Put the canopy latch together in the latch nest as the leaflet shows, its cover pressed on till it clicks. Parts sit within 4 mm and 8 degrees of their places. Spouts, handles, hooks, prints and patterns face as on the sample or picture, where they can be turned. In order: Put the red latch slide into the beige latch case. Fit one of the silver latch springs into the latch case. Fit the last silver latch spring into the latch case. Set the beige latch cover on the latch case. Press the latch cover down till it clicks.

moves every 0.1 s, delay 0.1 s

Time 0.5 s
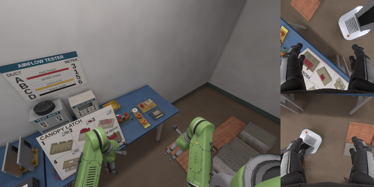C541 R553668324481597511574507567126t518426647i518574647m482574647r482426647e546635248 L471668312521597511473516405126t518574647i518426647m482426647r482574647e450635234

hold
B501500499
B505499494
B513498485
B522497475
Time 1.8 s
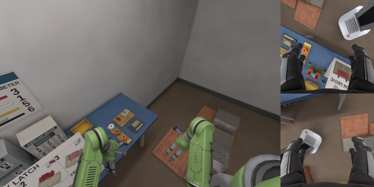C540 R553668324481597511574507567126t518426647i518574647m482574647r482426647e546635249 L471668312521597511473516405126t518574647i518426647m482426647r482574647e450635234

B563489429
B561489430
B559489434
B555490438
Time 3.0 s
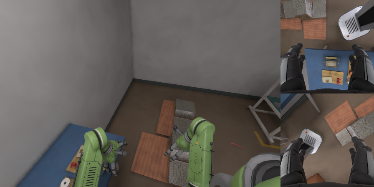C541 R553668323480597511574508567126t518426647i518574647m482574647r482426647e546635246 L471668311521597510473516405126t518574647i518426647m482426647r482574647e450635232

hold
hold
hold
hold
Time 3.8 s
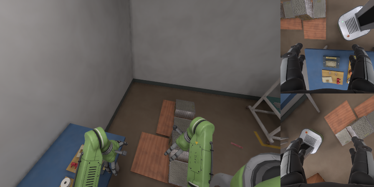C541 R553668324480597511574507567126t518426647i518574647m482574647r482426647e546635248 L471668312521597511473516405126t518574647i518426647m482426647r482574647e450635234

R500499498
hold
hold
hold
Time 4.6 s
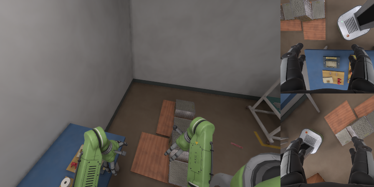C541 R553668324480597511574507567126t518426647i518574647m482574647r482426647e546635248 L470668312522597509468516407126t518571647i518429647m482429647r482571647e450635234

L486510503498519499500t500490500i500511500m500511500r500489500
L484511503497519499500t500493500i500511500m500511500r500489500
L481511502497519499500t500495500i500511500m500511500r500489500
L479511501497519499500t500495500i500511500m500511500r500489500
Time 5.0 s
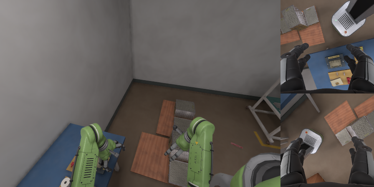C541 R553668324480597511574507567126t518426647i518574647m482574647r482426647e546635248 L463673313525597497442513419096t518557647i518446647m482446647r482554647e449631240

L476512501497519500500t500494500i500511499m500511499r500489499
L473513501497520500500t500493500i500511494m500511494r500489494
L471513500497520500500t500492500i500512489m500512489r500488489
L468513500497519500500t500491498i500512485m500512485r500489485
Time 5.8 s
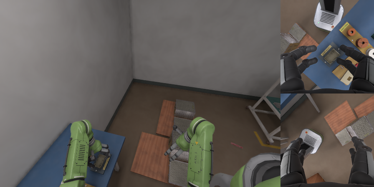C541 R553668324480597511574507567126t518426647i518574647m482574647r482426647e546635248 L440684313519595477410508457055t518538640i518467632m482467632r482533632e445625252

L458516499497520502500t500497495
L455517500498519502500t500498496
L453518500498519502500t500497500i500502500m500502500r500498500
L451519500498520503500t500497501i500507498m500507498r500493498e485498519
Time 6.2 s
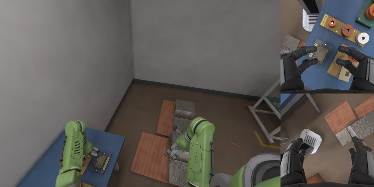C541 R553668324480597511574507567126t518426647i518574647m482574647r482426647e546635248 L419692313509594468401505487048t518533632i518469630m482469630r482532630e439623261

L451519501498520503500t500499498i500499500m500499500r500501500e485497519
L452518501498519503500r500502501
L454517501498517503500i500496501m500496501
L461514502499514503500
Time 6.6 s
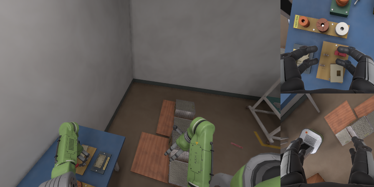C541 R553668324480597511574507567126t518426647i518574647m482574647r482426647e546635248 L402699313499593464401503510047t518532631i518469630m482469630r482531630e434622267

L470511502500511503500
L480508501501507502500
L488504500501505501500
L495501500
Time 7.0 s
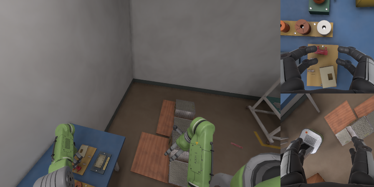C541 R553668324481597511574507567126t518426647i518574647m482574647r482426647e546635248 L390703314492593463403501524048t518532631i518468630m482468630r482532631e430623271

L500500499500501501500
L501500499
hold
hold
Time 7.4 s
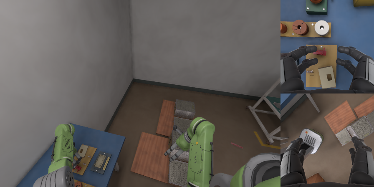C541 R553668324481597511574507567126t518426647i518574647m482574647r482426647e546635248 L389704314490593464403500526048t518532631i518468630m482468630r482532631e429623272

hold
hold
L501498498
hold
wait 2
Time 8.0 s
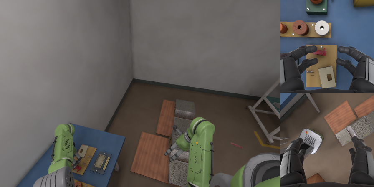C541 R553668324481597511574507567126t518426647i518574647m482574647r482426647e546635248 L389703314490593464403500525048t518532631i518468630m482468630r482532631e429623271

L505502495500502500500t500498500i500503500m500503500r500498500
L511506491500504500500t500496500i500505500m500505500r500496500
L515511487500507500500r500495500
L514515487500508500500t500498500i500501500m500501500r500499500
L509516490500506500500t500495498i500506498m500506498r500494497
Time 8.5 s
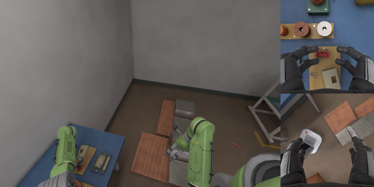C541 R553668324481597511574507567126t518426647i518574647m482574647r482426647e546635248 L393706311489593464405500531041t518529631i518472630m482472630r482528631e432625267

L504516495t500498500i500502500m500502500r500498500
L501514498t500498500i500504499m500504499r500495499
L500511499t500495499i500510497m500510497r500490497
L500506499t500501500i500501500m500501500r500499500
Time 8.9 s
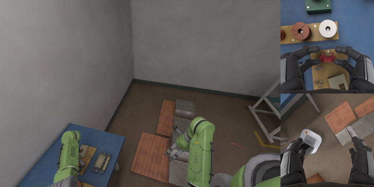C541 R553668324480597511574507567126t518426647i518574647m482574647r482426647e546635248 L395713309487593465407500536034t518526630i518475630m482475630r482525630e434628266

Lt500501501i500497502m500497502r500504502
Lr500506502
hold
Lt500496500i500503500m500503500r500497500
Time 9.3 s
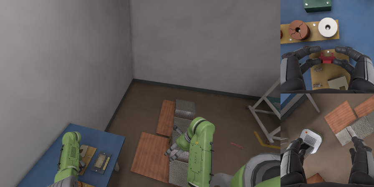C541 R553668324481597511574507567126t518426647i518574647m482574647r482426647e546635248 L395714309487593465407500535033t518525631i518476630m482476630r482524630e434629265

Lt500493500i500505500m500505500r500495500
Li500505500m500505500
Li500505500m500505500r500495500
Lr500496500
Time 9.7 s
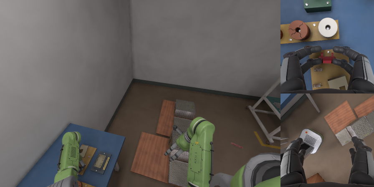C541 R553668324481597511574507567126t518426647i518574647m482574647r482426647e546635248 L395714309487593465407500535023t518519631i518480631m482480631r482521630e434629266

Lt500498500
Lt500501499i500502499m500503499r500498499
Lt500499498i500506497m500507497r500494497
Lt500496496i500510494m500511494r500489494
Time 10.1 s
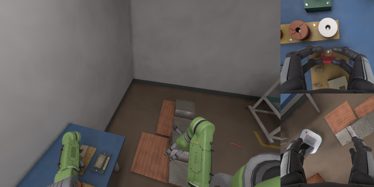C541 R553668324481597511574507567126t518426647i518574647m482574647r482426647e546635248 L395714309487593465407500535018t518518630i518484630m482482631r482518630e434629266

Lt500496497
Lt500498499i500504498m500509495r500491496
Lt500502503i500492505m500500501r500499501
hold
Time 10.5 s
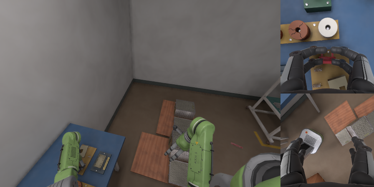C541 R553668324481597511574507567126t518426647i518574647m482574647r482426647e546635248 L395714309487593465407500535009t518515628i518490627m482483630r482518630e434629266

Li500493504m500500501r500499501
hold
L500498499m500502500r500498500
L500491499
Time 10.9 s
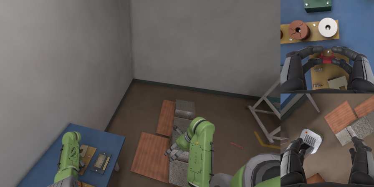C541 R553668324481597511574507567126t518426647i518574647m482574647r482426647e546635248 L395714309487593465407500536017t518517630i518483630m482482631r482518631e434629266

L500483499500502500500r500497499
L502479500500508500500m500503499
L504480501500515500500
L508484503500519500500
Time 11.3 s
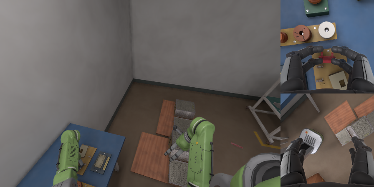C541 R553668324481597511574507567126t518426647i518574647m482574647r482426647e546635248 L395708309484593466409500542017t518517630i518483630m482482632r482518631e435627264

L511488504500520500500m500503498
L513492505500520500500r500496498
L514495506500520500500m500504498
L515498506500520500500
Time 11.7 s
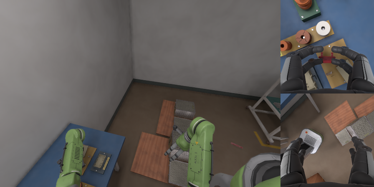C541 R553668324481597511574507567126t518426647i518574647m482574647r482426647e546635248 L400703312474593473427500569017t518517630i518483630m482482631r482518631e440626258

L515498506500520500500e509498491
L516499506500520500500m500504498e509498491
L516499507500520500500r500496498e508499491
Re500501500 L516500506500520500500e508500490
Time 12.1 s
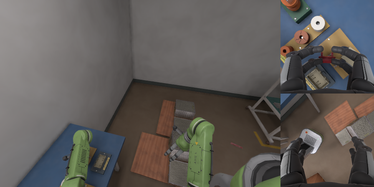C541 R553669324480597511574507567126t518426647i518574647m482574647r482426647e546636248 L405704315468593480447500585017t518517630i518483630m482482631r482518631e443627255

L516499506500520500500
L517499506500520500500m500505498
L517499507501520500500r500495498
L517499507501520499500
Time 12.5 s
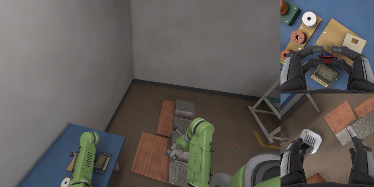C541 R553669324481597511574507567126t518426647i518574647m482574647r482426647e546636248 L413704318463592491476500597017t518517630i518483630m482482631r482518631e447627250

L517500507500520499500
L517500507500520500500
L517500507500520500500
L517502506500520500500
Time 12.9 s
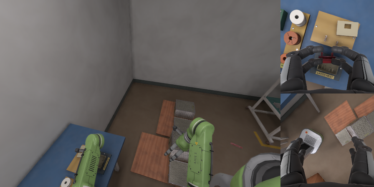C541 R553669324480597511574507567126t518426647i518574647m482574647r482426647e546636248 L420704322462593501505500600017t518517630i518483630m482482631r482518631e449627246

L516505506500519500500
L511509504501514500500m500506497
L506511502501508499500
L502508500r500494497
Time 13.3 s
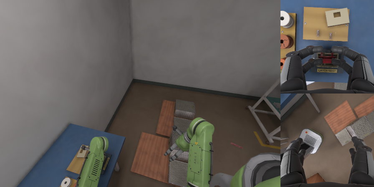C541 R553669324480597511574507567126t518426647i518574647m482574647r482426647e546636248 L424707324463593509524500597017t518517630i518483630m482483631r482518631e449628244

Lm500506498
L500500499500500500500
hold
hold
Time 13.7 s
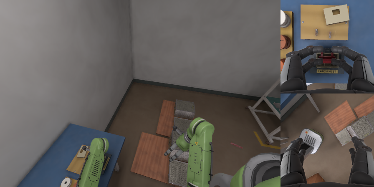C541 R553669324480597511574507567126t518426647i518574647m482574647r482426647e546636248 L425708324464593510526500597017t518517630i518483630m482483631r482517631e449629244

L500503499
L499507500
L499509500
L499508499500501500500
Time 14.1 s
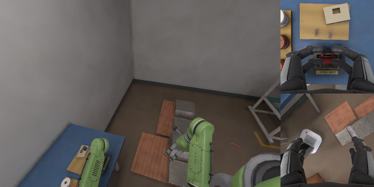C541 R553669324480597511574507567126t518426647i518574647m482574647r482426647e546636248 L424711325464593509525500597017t518517630i518483630m482483631r482517631e449630245

L500507499
L500505499m500507497
L499504499
L497502500r500494497
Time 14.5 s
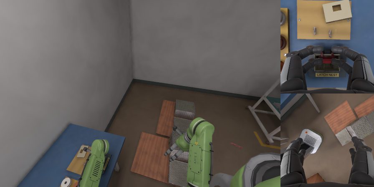C541 R553669324480597511574507567126t518426647i518574647m482574647r482426647e546636248 L424713325464593510526500596017t518517630i518483630m482483631r482517631e449631246

L497501500
hold
hold
Lr500493497
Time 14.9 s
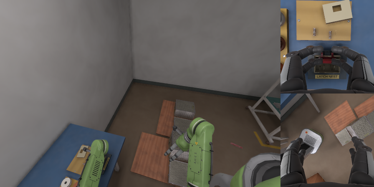C541 R553669324480597511574507567126t518426647i518574647m482574647r482426647e546636248 L424714325464593510526500597017t518517630i518483630m482483631r482517630e449631246

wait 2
Lt500506500i500494500m500501498r500499498
Lt500507500i500492500m500498498r500502498
Lt500506500m500497498r500503498
Li500497500m500496499r500504499
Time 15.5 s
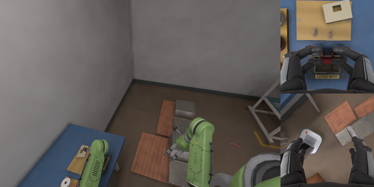C541 R553669324480597511574507567126t518426647i518574647m482574647r482426647e546636248 L424714325464593510526500596029t518522630i518478630m482481629r482519629e449631246

Lm500496500r500504501
Lm500496502r500504502
hold
hold
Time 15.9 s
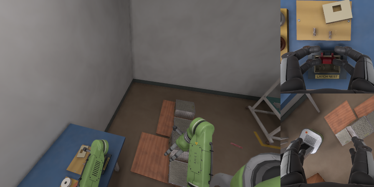C541 R553669324480597511574507567126t518426647i518574647m482574647r482426647e546636248 L424714325464593510526500596032t518524630i518476630m482476630r482524630e449631246

hold
hold
L500491499
L498483498500500499500
L491481494498501493500
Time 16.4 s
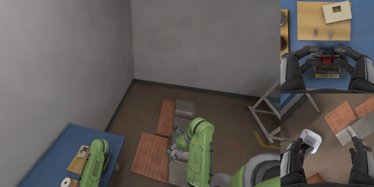C541 R553669324480597511574507567126t518426647i518574647m482574647r482426647e546636248 L424711325464593510526500596032t518524630i518476630m482476631r482524630e449631245

L483487490496502487500
L477495487495503483500
L475503486494504482500
L476509486494504482500
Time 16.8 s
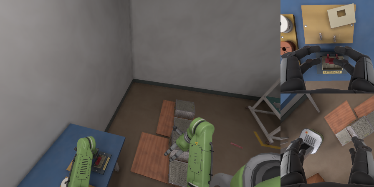C540 R553669324480597511574507567126t518426647i518574647m482574647r482426647e546636248 L416708320485599504530500595032t518524630i518476630m482476631r482524630e446627246

L478511489495504483500
L486513492496503487500
L493513496497501492500
L498509497
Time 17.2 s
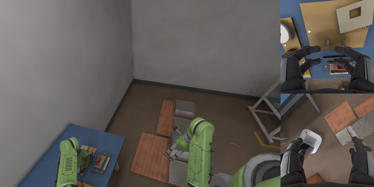C541 R553669324480597511574507567126t518426647i518574647m482574647r482426647e546636248 L410713317504600499534500594032t518524630i518476630m482476631r482524630e441627251

hold
hold
hold
hold
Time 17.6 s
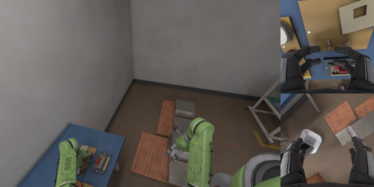C541 R553669324480597511574507567126t518426647i518574647m482574647r482426647e546636248 L410714317505600498534500594032t518524630i518476630m482476631r482524630e439627252

hold
Lt500494500i500505500m500505500r500495500
hold
Lt500495500i500505500m500505500r500495500
Li500505500m500505500r500495500
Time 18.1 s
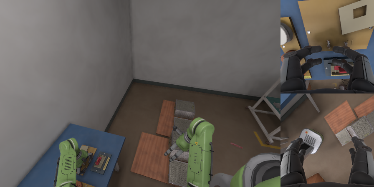C541 R553669324481597511574507567126t518426647i518574647m482574647r482426647e546636248 L410714317505600498534500594023t518519630i518480630m482480631r482520630e440627252

Lt500498500i500504500m500505500r500495500
Lt500498500i500503500
Lt500502500i500501500m500501500r500499500
Lt500499499i500504498m500504498r500496498
Lt500499500i500501500m500501500r500500501
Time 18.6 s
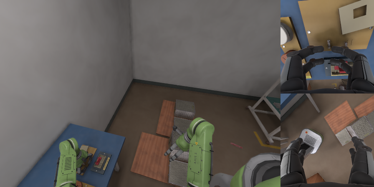C541 R553669324480597511574507567126t518426647i518574647m482574647r482426647e546636248 L410714317505600498534500594017t518517631i518484630m482485631r482515630e440627252

Lt500498499i500503499m500503499r500497499
L501501501500499500500t500495498i500506497m500506497r500494497
L503503503500495500500t500499501i500499501m500498501r500501501
L503505504500494500500r500503501
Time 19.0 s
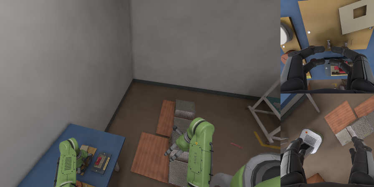C541 R553669324480597511574507567126t518426647i518574647m482574647r482426647e546636248 L410715317505600498533500594011t518515629i518488629m482488629r482512629e439627252

L502508502
L501510500
L501510499
L500507499
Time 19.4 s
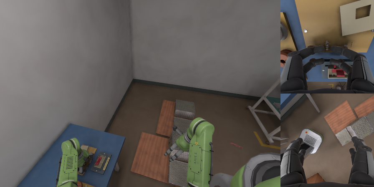C541 R553669324480597511574507567126t518426647i518574647m482574647r482426647e546636248 L411718318505600498528500596013t518515631i518486631m482485631r482515630e439629254

L500505499
hold
L500501499
hold
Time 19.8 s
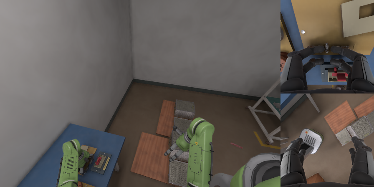C541 R553669324480597511574507567126t518426647i518574647m482574647r482426647e546636248 L411720318505600498528500596013t518515631i518485631m482485631r482515630e439629254

hold
L500499499t500494500i500505500m500505500r500495500
L500498499
L500498499i500505500m500505500
Lt500500499i500501499m500505500r500495500
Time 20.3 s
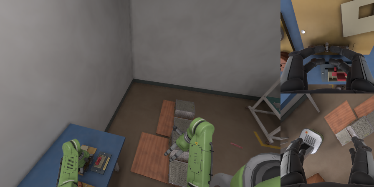C541 R553669324480597511574507567126t518426647i518574647m482574647r482426647e546636248 L411720318505600498528500596010t518513632i518487632m482489631r482511630e439629254

Lm500505499r500495500
Lm500505499r500495500
Lt500498498i500503498m500501499r500500499
Lt500495497i500506497m500503497r500497497
Lt500493496i500509495m500506495r500494495
Li500510495m500507496
hold
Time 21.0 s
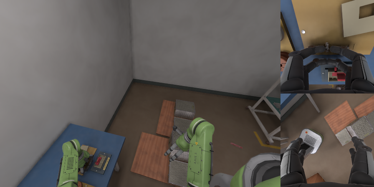C541 R553669324480597511574507567126t518426647i518574647m482574647r482426647e546636248 L411720318505600498528500596010t518513631i518487631m482494629r482506629e439629254

L500496499
L500493499
L501485500500500500500
L504478499499500500500t500495498i500506497m500507497r500493497
L515472498497499501500
